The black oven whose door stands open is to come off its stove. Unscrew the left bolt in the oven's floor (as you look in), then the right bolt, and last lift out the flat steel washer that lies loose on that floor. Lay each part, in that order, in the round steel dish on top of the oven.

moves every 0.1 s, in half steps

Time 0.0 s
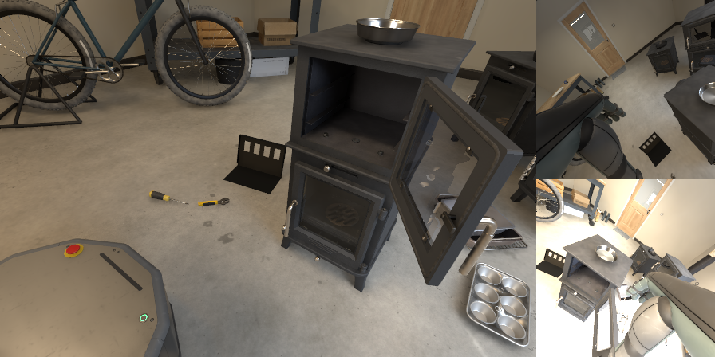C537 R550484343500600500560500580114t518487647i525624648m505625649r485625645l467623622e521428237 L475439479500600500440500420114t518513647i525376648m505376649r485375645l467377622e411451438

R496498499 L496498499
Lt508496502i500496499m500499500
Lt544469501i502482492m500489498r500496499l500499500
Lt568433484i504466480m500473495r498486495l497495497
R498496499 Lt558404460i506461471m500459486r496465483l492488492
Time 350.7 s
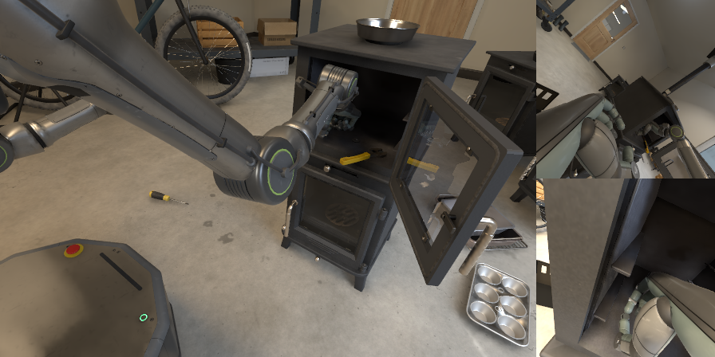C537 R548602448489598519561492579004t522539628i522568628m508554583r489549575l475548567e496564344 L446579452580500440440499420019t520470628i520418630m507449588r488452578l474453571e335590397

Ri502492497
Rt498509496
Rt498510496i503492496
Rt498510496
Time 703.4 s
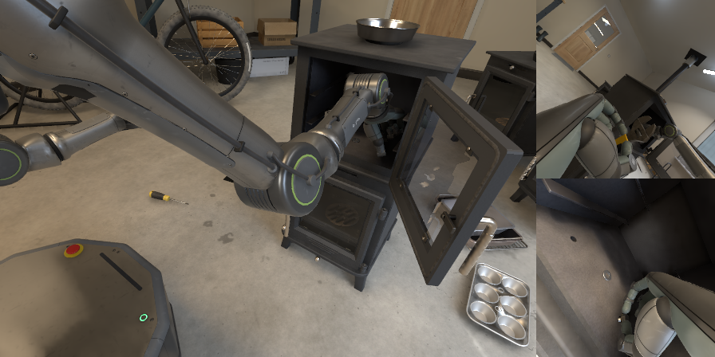C537 R583602423539591489541493591003t516539630i527566629m508553582r488549574l475548566e505562335 L463580440580500440441518421004t520462629i522433631m508447574r488448566l474450560e351590386

Rt499513495i500491497
hold
Rt500509496i500496499
Rt497503497i502501501
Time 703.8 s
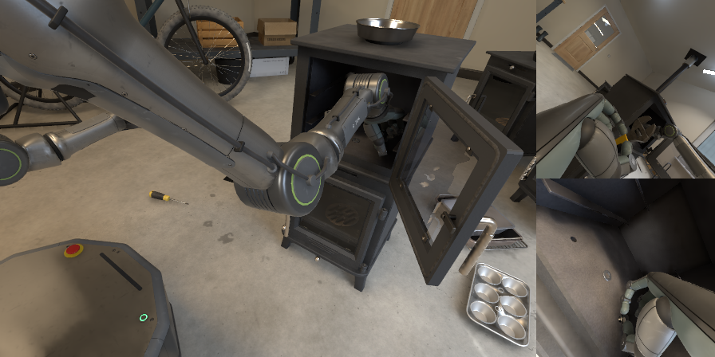C537 R583602423539591489541493591000t513540631i529563628m508553582r488549574l475548566e505562335 L463580440580500440441518421004t520462629i522433631m508447574r488448566l474450560e351590386

Rt495499498i505505502
Rt496498498i504506502
Rt502496499i500507502
Rt507496500i493506501
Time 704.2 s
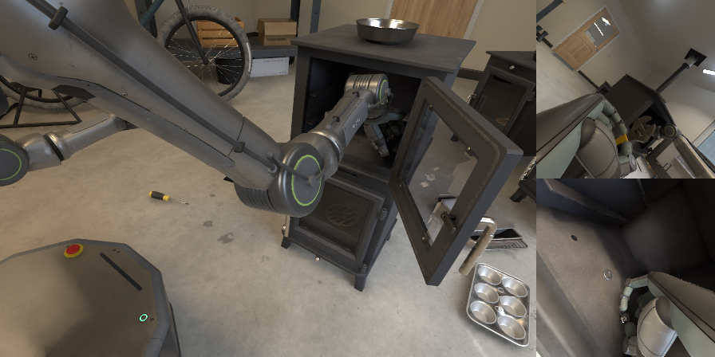C537 R583602422539591489541494591004t509539628i533569630m508553582r488549574l475548566e505562335 L463580440580500440441517421004t520462629i522433631m508447574r488448566l474450560e351590386

Rt510497500i490504500
Rt499500500i501500500
Rt501500500i500501500m500499503r500500501l500500501
Rt504499500i495503500m499499506r500500502l500500502
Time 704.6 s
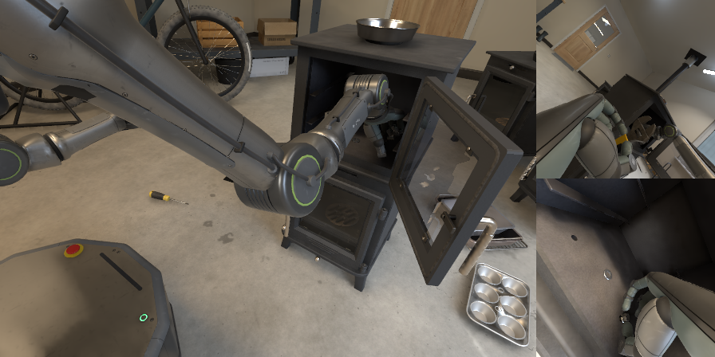C537 R583602422539591489541494591008t514537628i528572630m508553583r488549574l475548567e505562335 L463580439580500440441518421004t520462629i522433631m508447574r488448566l474450560e351590386

Rr500500502
Rr500500502l500500502
R498492499501500498500m500500501r500499502l500499502
hold
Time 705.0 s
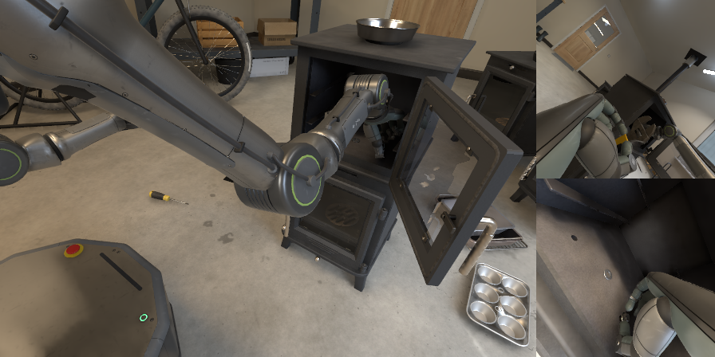C537 R583602422539591489541494591010t520536628i521576630m507552588r488549577l474548569e505562335 L463580439580500440441518421004t520462629i522433631m508447574r488448566l474450560e351590386

R498492499
Rr500499501l501499501
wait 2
Rt500503500i500497500
Rt501505500i501494500
